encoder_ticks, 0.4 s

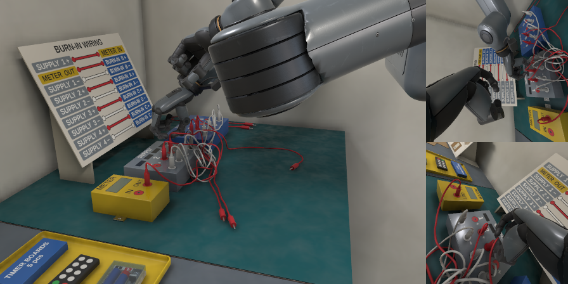R joints 94 50 -131 88 -17 -3 135, 623 -92 90, 4 5 -100, 82 57 6, 0, tips 17 35 107, 25 57 108, 6 44 74, -13 40 66. L joints 57 50 -70 129 14 -75 31, 546 18 259, 56 31 -77, -60 80 -11, 7, tips 17 -30 108, 25 -63 109, 6 -44 75, -13 -40 66. Torso joints 702. Base. Camera 252 762 424, 26 -90 -35, -96 -28 0
3120,2619,553,3049,1849,2016,3584,0,17,35,107,25,57,108,6,44,74,-13,40,66,2696,2618,1257,3514,2209,1195,2397,7,17,-30,108,25,-63,109,6,-44,75,-13,-40,66,702,0,0,2048

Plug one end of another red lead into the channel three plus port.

3098,2614,565,3036,1847,2014,3576,0,19,42,104,25,51,106,6,43,72,-13,40,65,2696,2617,1257,3511,2209,1197,2396,7,17,-30,108,26,-63,109,6,-44,75,-13,-41,66,702,0,0,2048
